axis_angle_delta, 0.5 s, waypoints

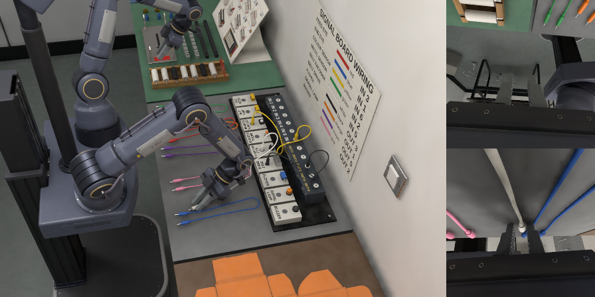R 363 -177 16, -67 -20 -71, 28 -96 0, 19. L 320 403 217, -56 0 -83, 1 -100 0, 22. Base. Camera 213 -1123 1328, 16 66 -73, 98 -21 3

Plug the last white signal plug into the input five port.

right position: 0.0 0.0 0.0; gripper: 0.0
left position: 0.0 0.0 0.0
base: 0.0 0.0 0.0
